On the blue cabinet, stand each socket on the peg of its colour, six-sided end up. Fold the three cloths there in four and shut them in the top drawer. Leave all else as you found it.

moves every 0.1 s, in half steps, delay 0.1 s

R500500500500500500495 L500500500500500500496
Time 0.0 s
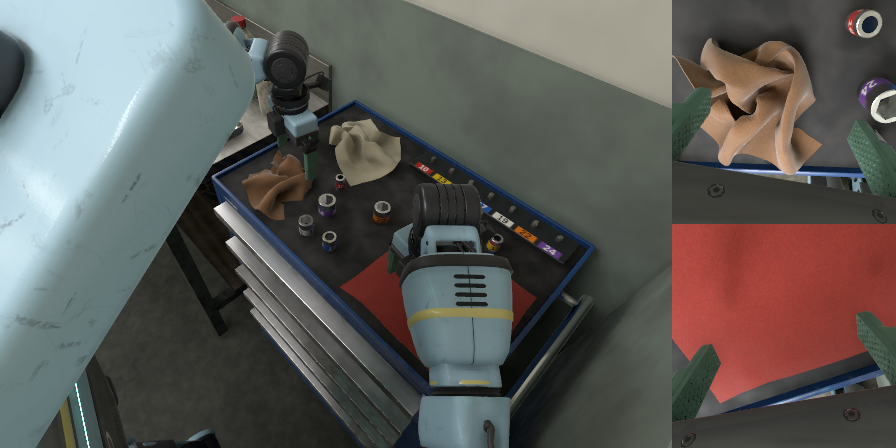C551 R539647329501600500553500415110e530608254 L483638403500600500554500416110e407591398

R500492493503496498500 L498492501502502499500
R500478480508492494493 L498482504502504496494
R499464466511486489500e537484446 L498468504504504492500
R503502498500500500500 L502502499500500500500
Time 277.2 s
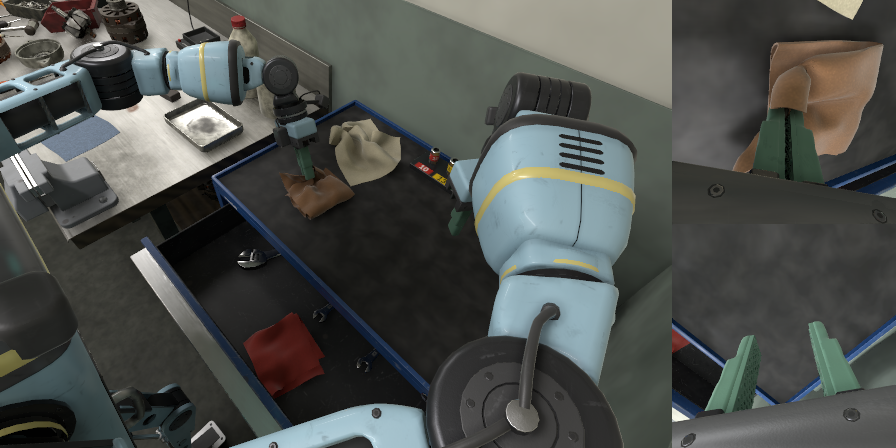C551 R555614339498599510599500517040e530567262 L489652406523590463548457424002e402596412

L510478493500486500500
L512484490499484499500
L515494487494480497500
L515504487493478496500
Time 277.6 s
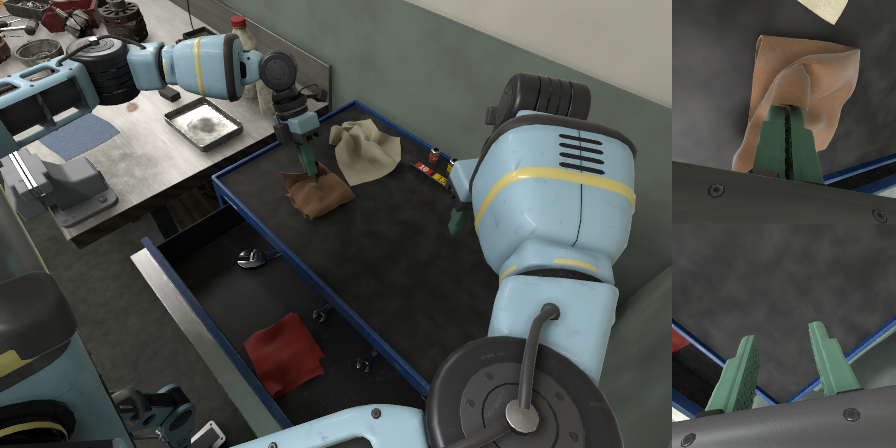C551 R555614339498599510599500517040e530567262 L492648403528590466557456430002e401594413

L508512491496484496500
L501516499497490497500
L497518506
L493518507
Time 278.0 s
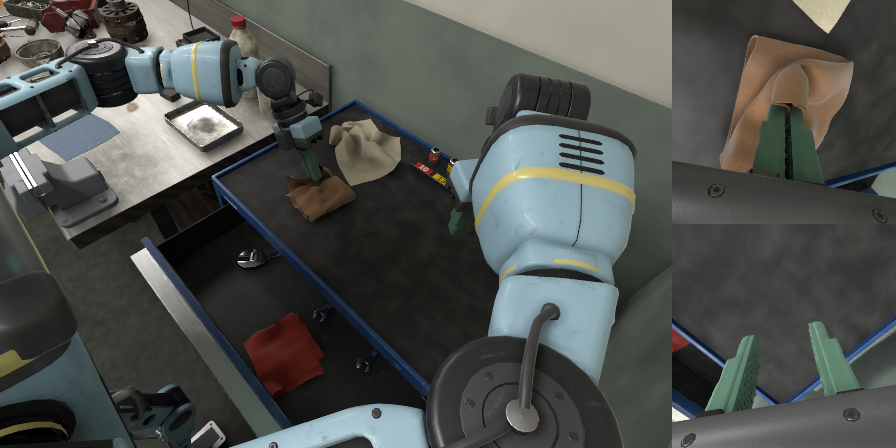C551 R555614339498599510599500517040e530567262 L493650402533588466563452438002e399596413

L493516507
L495512506
L496506504
hold
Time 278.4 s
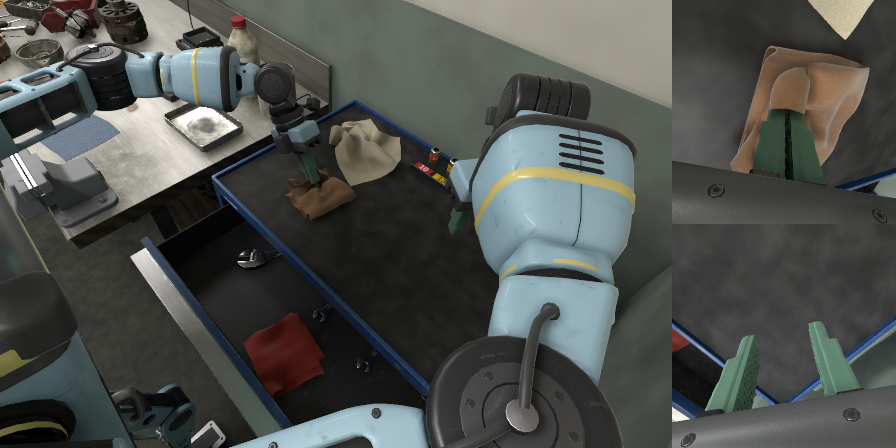C551 R555614339498599510599500517040e530567262 L492653404533588466563452438002e398597414

hold
hold
L500500500500500500510
L500500500500500500507
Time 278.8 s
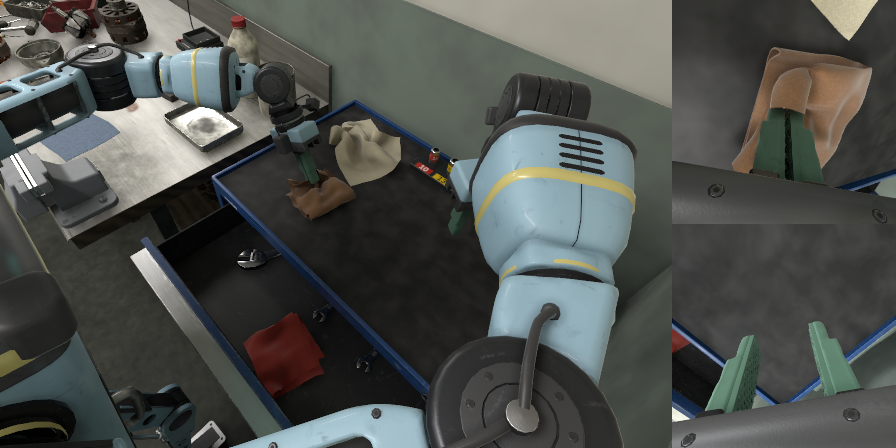C551 R555614339498599510599500517040e530567262 L492653404533588466563452438012e398597414

hold
hold
L501500501500500500497
hold
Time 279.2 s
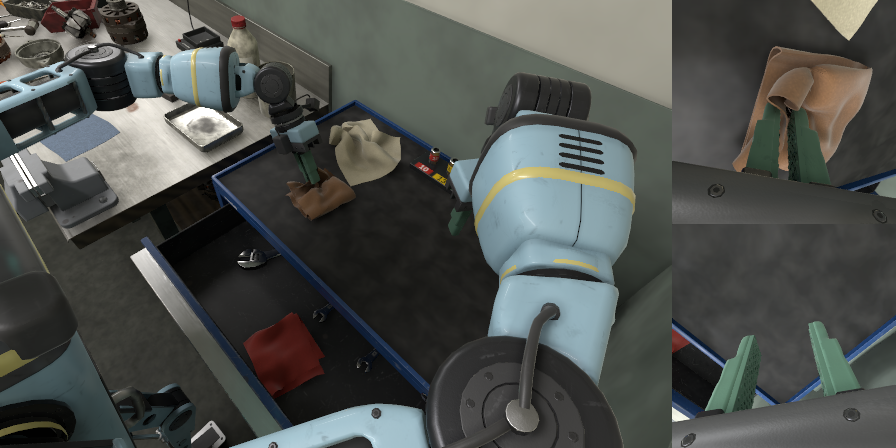C551 R555614339498599510599500517040e530567262 L492653404533588466563452438003e398597414

L500500500500500500506
hold
hold
hold
L500500500500500500508
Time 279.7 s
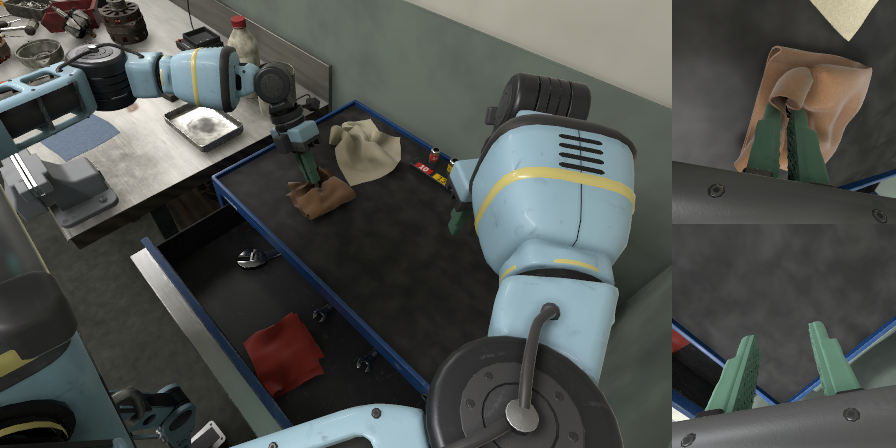C551 R555614339498599510599500517040e530567262 L492653404533588466563452438008e398597414

hold
hold
hold
L500500500500500500508
hold
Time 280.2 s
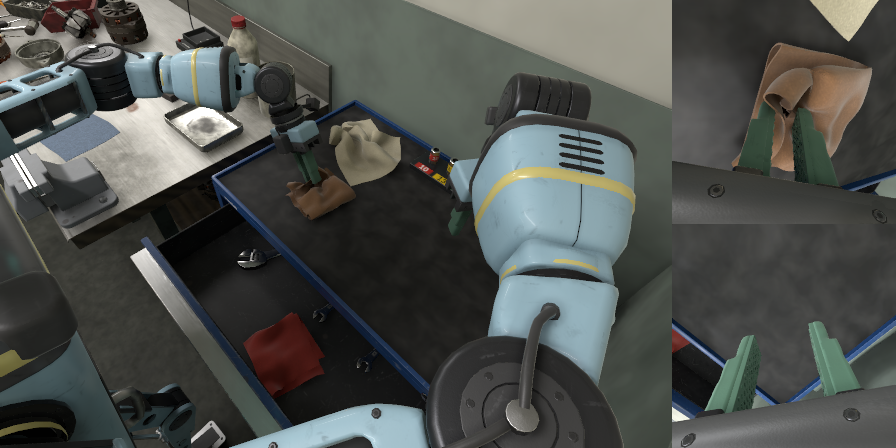C551 R555614339498599510599500517040e530567262 L492653404533588466563452438022e398597414

hold
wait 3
L497494503
L493486507
L489478512
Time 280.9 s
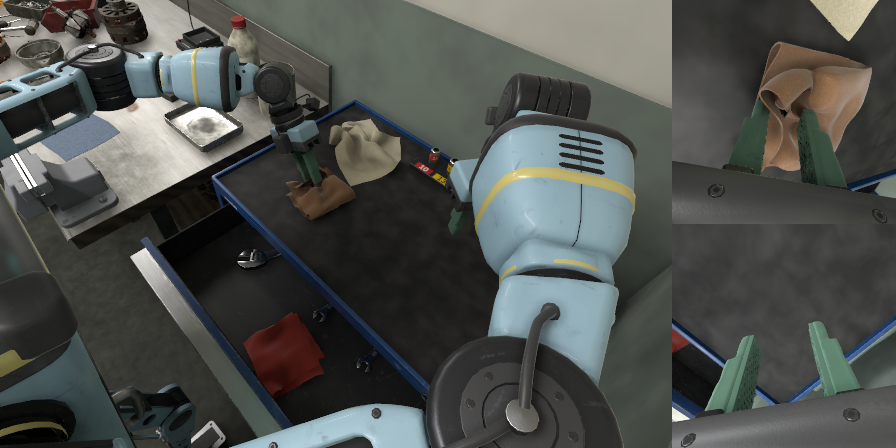C551 R555614339498599510599500517040e530567262 L492653404533588466563452438024e397597414

L489472512
L489466509503500503500e495472506
L492462506507502507504
L493462499513504512500
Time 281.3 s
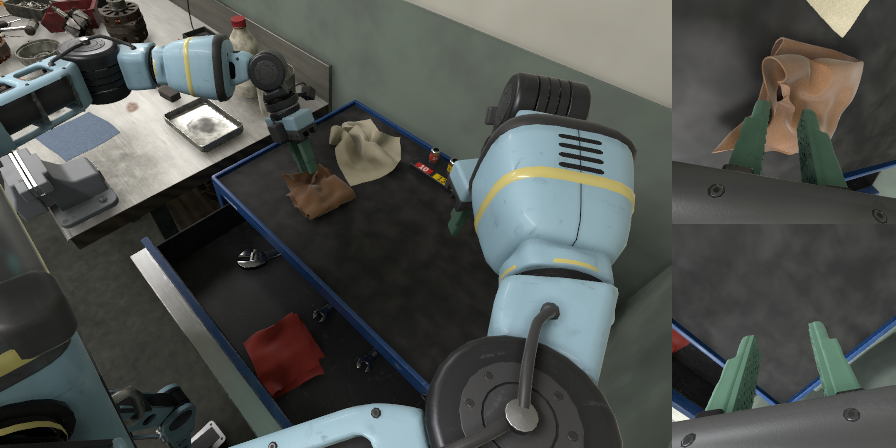C551 R555614339498599510599500517040e530567262 L489646407532589468563454437024e396592415

L493466490517504516500
L492470485517504516500
L494474483515504514500
L497482486510504510500
